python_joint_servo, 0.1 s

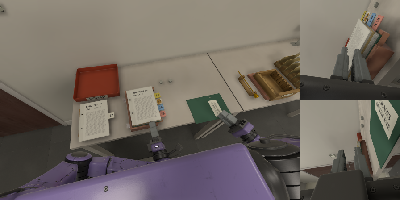R joints 20 98 79 105 88 -94 -63, 296 -422 77, 87 49 1, 0 1 -100, 20. L joints 28 5 71 97 -118 141 -36, 315 -70 78, 100 3 0, 1 -22 -98, 13. Torso joints 736. Base. Head -12 60. Camera 114 -14 684, 48 -10 -87, -21 -98 0
right.servo_j([0.345, 1.703, 1.382, 1.828, 1.540, -1.645, -1.103])
right.gripper.move(0.020)
left.servo_j([0.491, 0.080, 1.239, 1.701, -2.053, 2.468, -0.632])
left.gripper.move(0.013)
torso.move(0.736)
base.move(0.000, 0.000, 0.000)
head.move(-0.213, 1.052)

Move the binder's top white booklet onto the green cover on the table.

right.servo_j([0.459, 1.597, 1.550, 1.734, 1.088, -1.399, -0.920])
